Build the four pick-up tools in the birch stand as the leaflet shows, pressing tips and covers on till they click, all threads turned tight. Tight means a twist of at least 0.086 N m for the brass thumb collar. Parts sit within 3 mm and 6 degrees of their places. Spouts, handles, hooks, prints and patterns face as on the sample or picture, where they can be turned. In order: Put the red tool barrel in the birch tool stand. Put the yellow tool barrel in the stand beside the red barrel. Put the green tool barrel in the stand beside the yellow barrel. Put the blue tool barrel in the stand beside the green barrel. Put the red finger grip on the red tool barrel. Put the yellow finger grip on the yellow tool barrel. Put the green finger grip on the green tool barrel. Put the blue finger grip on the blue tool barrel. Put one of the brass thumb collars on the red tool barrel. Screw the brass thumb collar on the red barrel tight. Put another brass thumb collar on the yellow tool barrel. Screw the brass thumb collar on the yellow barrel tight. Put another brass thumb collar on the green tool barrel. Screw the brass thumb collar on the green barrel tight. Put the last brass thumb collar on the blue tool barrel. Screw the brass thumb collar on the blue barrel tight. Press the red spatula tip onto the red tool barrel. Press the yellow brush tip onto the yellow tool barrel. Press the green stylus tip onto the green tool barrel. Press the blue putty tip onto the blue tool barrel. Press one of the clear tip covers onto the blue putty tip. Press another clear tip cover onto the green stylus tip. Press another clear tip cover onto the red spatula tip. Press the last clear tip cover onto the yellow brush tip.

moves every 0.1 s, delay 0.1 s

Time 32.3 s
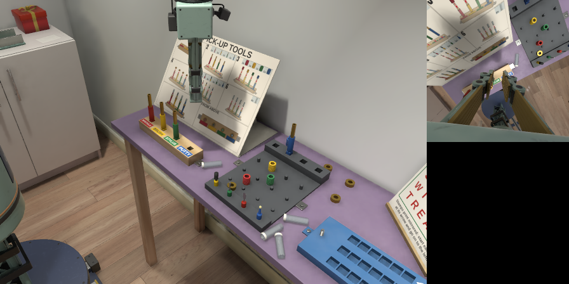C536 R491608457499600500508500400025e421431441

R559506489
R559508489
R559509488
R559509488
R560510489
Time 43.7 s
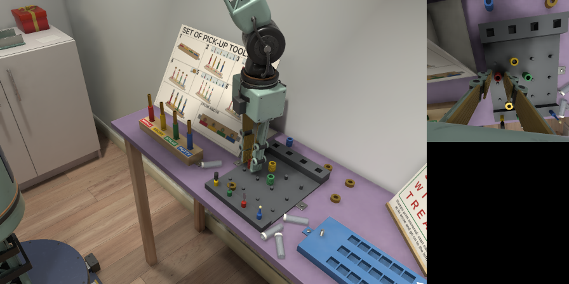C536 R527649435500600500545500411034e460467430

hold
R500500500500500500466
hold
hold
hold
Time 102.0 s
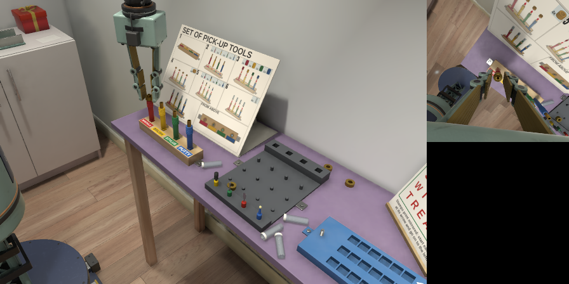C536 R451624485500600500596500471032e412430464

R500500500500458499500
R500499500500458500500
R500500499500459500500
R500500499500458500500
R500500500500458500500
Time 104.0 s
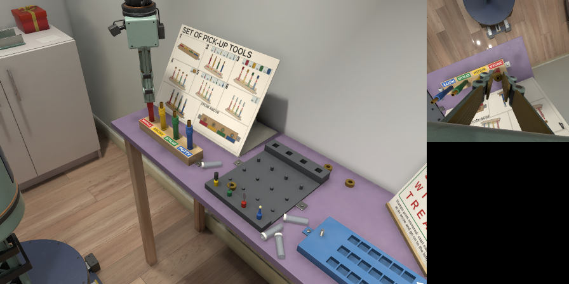C536 R451624485500600500478500598024e412430464

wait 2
R500500500500517500500
R500500500500534500500
R500500500500542500500
R500500500500542500500
R500500500500542500500
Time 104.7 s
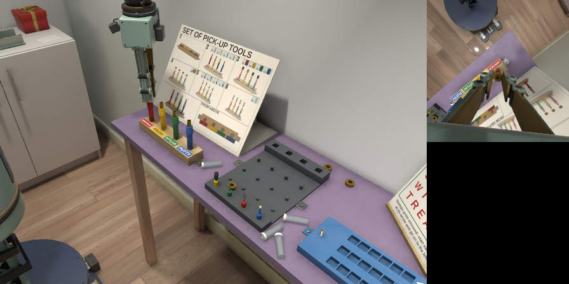C536 R451624485500600500517500599024e412430464

R500500500500542500500
R500500500500542500500
R500500500500542500500
R500500500500542500500
R500500500499542500500
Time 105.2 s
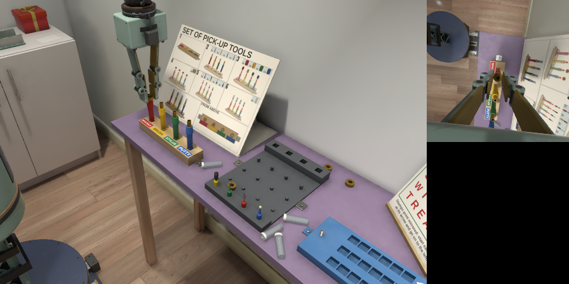C536 R451624485500600501576500565024e412430464

R500500500499542500500
R500500500500542500500
R500500500500542500500
R500500500500542500500
R500500500500542500500
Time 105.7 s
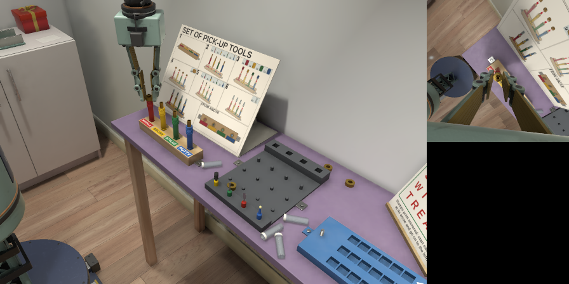C536 R451625485500600500599500486024e412430464

R500500500500542500500
R500500500500542500500
R500500500500542500500
R500500500500542500500
R500500500500542500500
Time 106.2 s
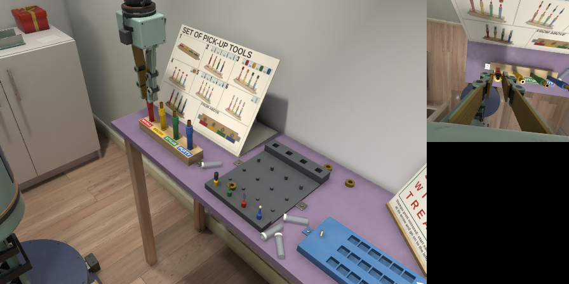C536 R451625485500600500562500422024e412430465

R500500500500542500500
R500500500500542500500
R500500500500542500500
R500500500500542500500
R500500500500542500500
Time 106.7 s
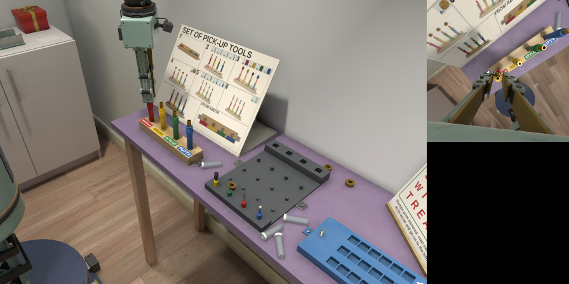C536 R451625485500600500490500400024e412430465

R500500500500542500500
R500500500500542500500
R500500500500542500500
R500500500500542500500
R500500500500542500500
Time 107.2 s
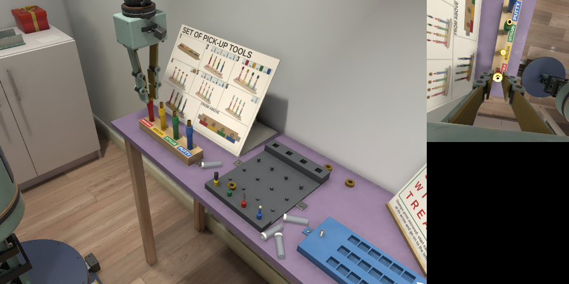C536 R451625485500600500424500435024e412431465

R500500500500542500500
R500500500500542500500
R500500500500542500500
R500500500500542500500
R500500500500542500500
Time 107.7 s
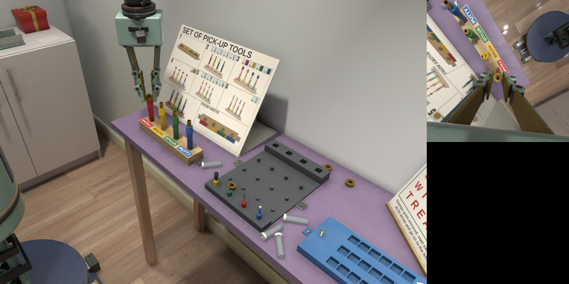C536 R451625485500600500400500506024e412431465

R500500500500542500500
R500500500500542500500
R500500500500537500510
R500500500500521500508
R500500500500507500500
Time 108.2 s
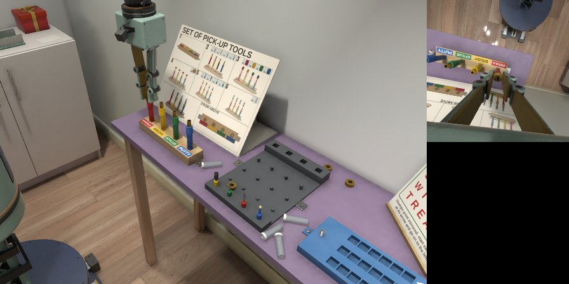C536 R451625485500600500431500572024e412431465

hold
R500500500500494500500
R500500500500479500500
R500500500500465500500
R500500500500459500500
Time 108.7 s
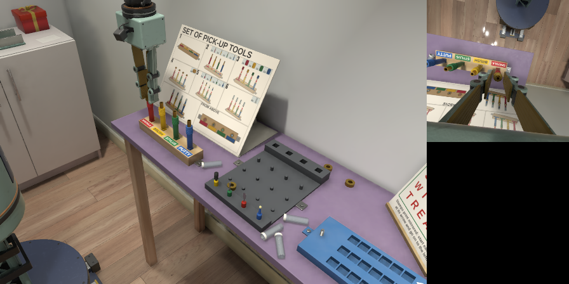C536 R451625485500600500426500568032e412431465

R500500500500458500500
R500500500500458500500
R500500500500458500500
R500500500500458500500
R500500500500458500500
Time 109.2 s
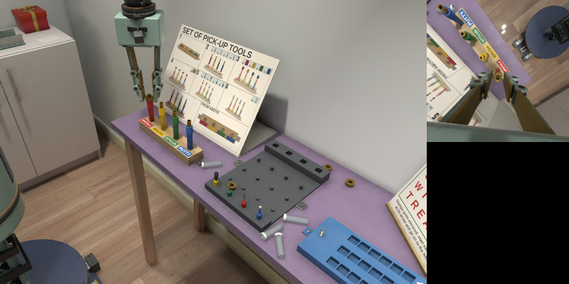C536 R451625485500600500400500498032e412431465

R500500500500458500500
R500500500500458500500
R500500500500458500500
R500500500500458500500
R500500500500458500500
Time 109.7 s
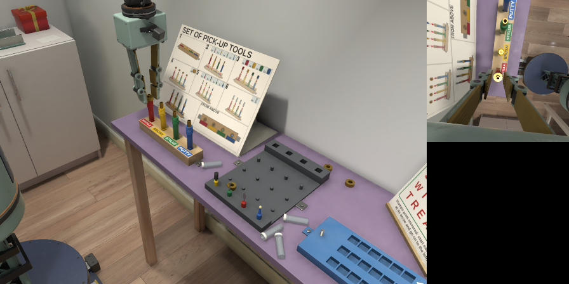C536 R451625485500600500429500429032e412431465

R500500500499458500500
R500500500499458500500
R500500500500458500500
R501500499500458500500
R500500500500458500500
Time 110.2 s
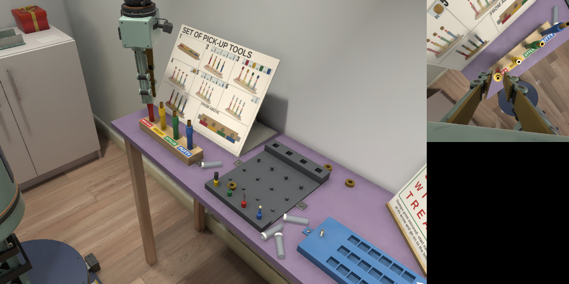C536 R451625485500600500498500400032e412431465

R500500500500458500500
R500500500500458500500
R500500500500463500500
R500500500500478500500
hold
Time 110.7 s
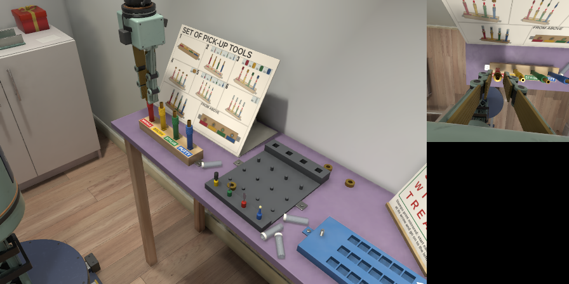C536 R451625485500600500566500425032e412431465

hold
R500500500500501500468
hold
hold
hold
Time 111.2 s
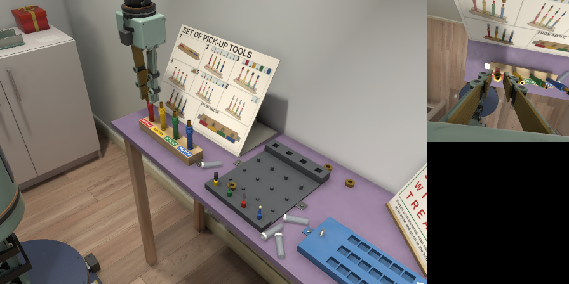C536 R451625485500600500571500429032e412431465

hold
hold
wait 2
R500500501500517500500
R500500500500534500500
R500500500500542500500
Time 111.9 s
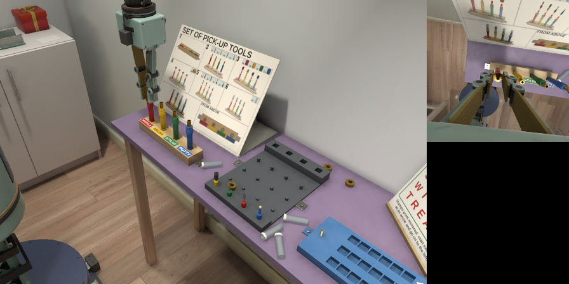C536 R451625485500600500564500423024e412431465

R500500500500542500500
R500500500500542500500
R500500500500543500500
R500500500501543500500
R500500500501542500500
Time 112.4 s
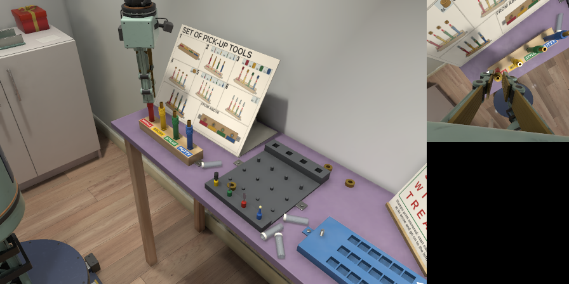C536 R451625485500600499493499400024e412431465

R500500500500542500500
R500500501500542500500
R500500501500542500500
R500500500500542500500
R500500500501543500500
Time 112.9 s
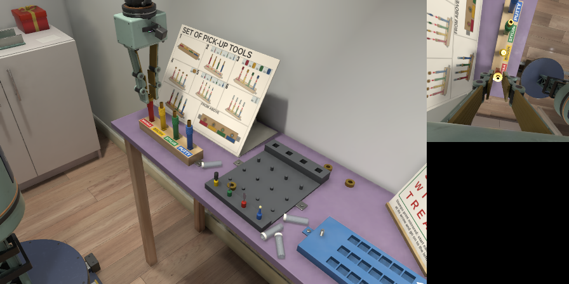C536 R451625485500600499431499428024e412431465

R500500500501543499500
R500500500500543500500
R500500500499543501500
R500500500500543501500
R500500500500540499500
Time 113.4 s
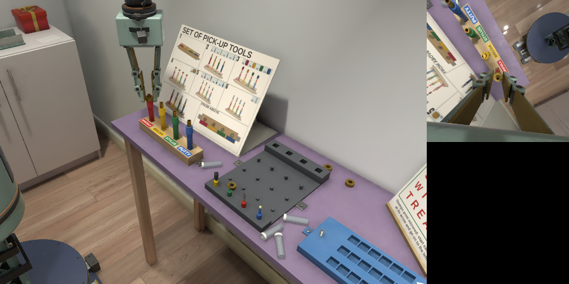C536 R451625485499600500400499504024e412431465

R500500500500526499500
hold
hold
hold
R500500500500495500500
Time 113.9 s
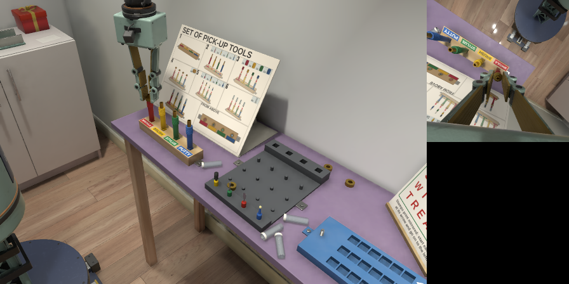C536 R451625485500600500409500541024e412431465

R500499500500490500500
R500499500500492500500
R500500500500496500512
hold
R500500500
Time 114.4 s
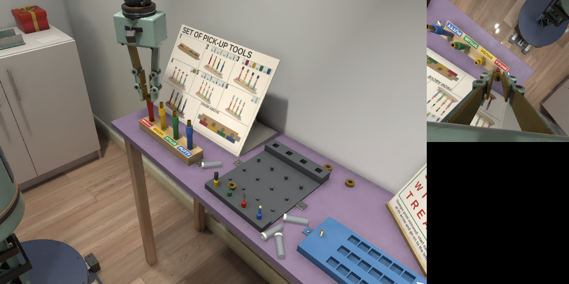C536 R451625485500600500405500531025e412431465

hold
R500498500
R500492500
R502483499
R508474495500496500500
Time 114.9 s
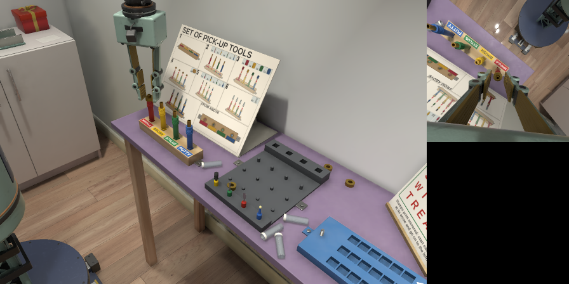C536 R451624485500600500405500531036e411430464

R516470490500491500503
R526475484499486500500
R533485480499483499500
R537495478499481499500
R537499477498480498500
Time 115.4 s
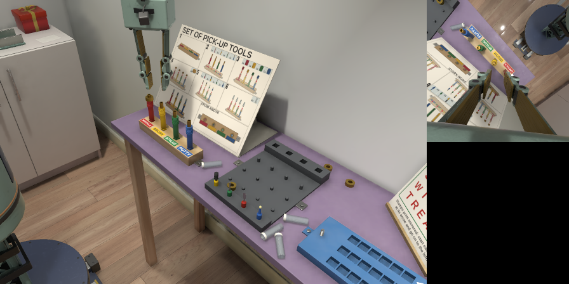C536 R460611479501600500401501514036e406425455

R537502478498480498500
R537504478498480498500
R538507477498480498500
R537508477498481497500
R536508478498481497500
